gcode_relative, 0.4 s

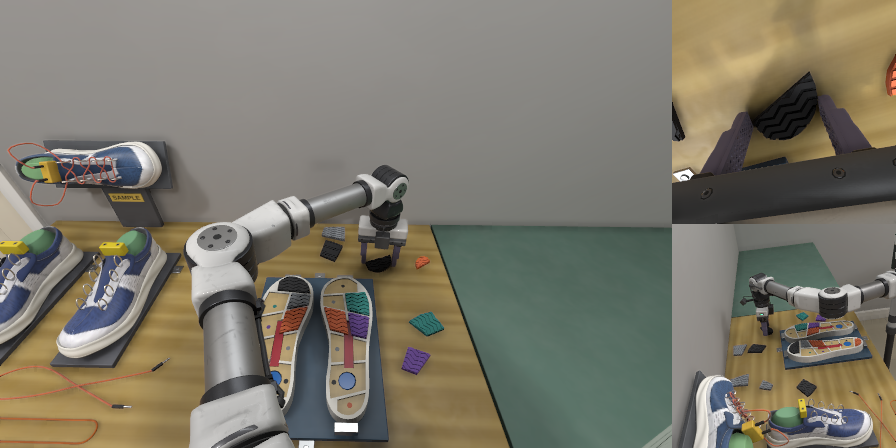R 705 -356 819, 0 0 -100, -53 -85 0, 65. Base. Camera 249 -35 1368, 72 -32 -62, -40 -91 0

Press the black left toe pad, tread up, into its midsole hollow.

G91 G1 X-5.1 Y10.5 Z38.3 A0.0 B0.0 C-15.8 S62.6
